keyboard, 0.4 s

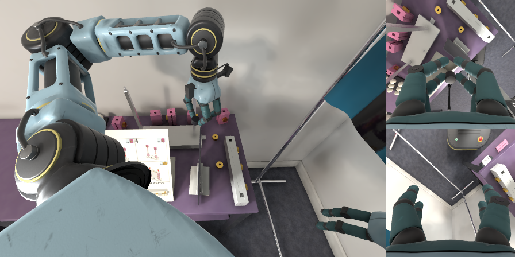R 350 430 25, 0 100 0, -72 0 69, 112, tips 19 -66 131, 19 66 131, -19 66 131, -19 -66 131. L 25 353 325, 1 100 0, 61 0 -80, 7, tips 19 13 129, 19 -11 129, -19 -17 131, -19 17 131. Base. Head 44 52. Camera 1416, 0 79 62, 100 0 0

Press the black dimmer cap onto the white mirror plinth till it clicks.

L> a72 f29 w61 q18 x7 thumb 0 -5 -3 index 0 7 -4 middle 0 8 -5 ring 0 -8 -5
